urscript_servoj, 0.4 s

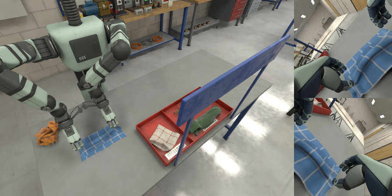R joints 118 28 10 128 8 47 -23, 421 -236 63, 0 -1 -100, 100 -1 0, 32, tips 13 17 105, 18 62 105, 3 62 106, -11 63 102. L joints 98 -18 57 100 74 29 37, 405 -63 63, -1 -2 -100, -100 -10 1, 32, tips 13 -17 105, 18 -62 105, 3 -62 105, -11 -62 103. Torso joints 835. Base. Camera 922 -155 770, -58 39 -72, 57 82 -1
servoj([2.0639, 0.4921, 0.1666, 2.2410, 0.1439, 0.8124, -0.4066]) # right
rq_move(153) # right
set_thumb([0.013, 0.017, 0.105]) # right
set_index([0.018, 0.062, 0.105]) # right
set_middle([0.003, 0.062, 0.106]) # right
set_ring([-0.011, 0.063, 0.102]) # right
servoj([1.7066, -0.3187, 0.9912, 1.7412, 1.2939, 0.5127, 0.6528]) # left
rq_move(153) # left
set_thumb([0.013, -0.017, 0.105]) # left
set_index([0.018, -0.062, 0.105]) # left
set_middle([0.003, -0.062, 0.105]) # left
set_ring([-0.011, -0.062, 0.103]) # left
set_torso([0.835])
set_base([0.000, 0.000, 0.0000])

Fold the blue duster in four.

servoj([1.9867, 0.5001, 0.1876, 2.2107, 0.1282, 0.8511, -0.4245]) # right
rq_move(154) # right
set_index([0.018, 0.062, 0.106]) # right
servoj([1.6560, -0.3423, 0.9499, 1.6872, 1.2799, 0.5216, 0.6558]) # left
set_index([0.018, -0.061, 0.105]) # left
set_middle([0.003, -0.063, 0.105]) # left
set_base([0.000, 0.000, -0.0003])
